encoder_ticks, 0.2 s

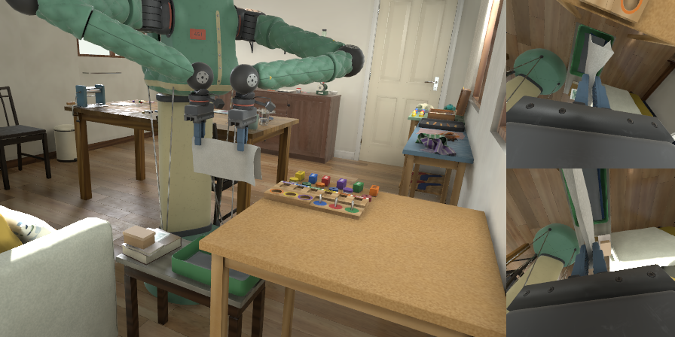R joints 92 49 -120 128 -107 67 43, 556 -184 887, -1 1 -100, 62 -78 -2, 9. L joints 75 21 -95 102 75 -84 -58, 676 -87 888, -1 1 -100, 63 -78 -2, 9. Torso joints 757. Base. Camera 1692 -609 1151, -84 47 -28, 47 88 5
3100,2607,685,3505,834,2807,2540,9,2906,2284,968,3209,2896,1094,1383,9,757,0,0,2048

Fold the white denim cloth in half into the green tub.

3053,2578,687,3516,791,2797,2630,6,2887,2305,947,3236,2876,1102,1362,6,757,0,0,2048
